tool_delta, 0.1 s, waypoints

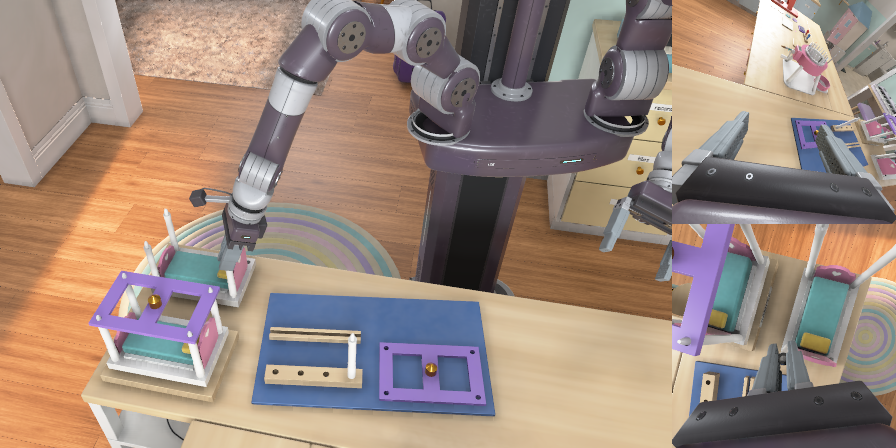R -213 871 816, -37 93 -9, -25 0 97, 13. L 496 739 695, -46 53 -71, -89 -32 33, 94. Base. Camera 1007, 0 69 73, 100 0 0

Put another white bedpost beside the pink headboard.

R497500506500499500487 L500500501498500500500 B500500500
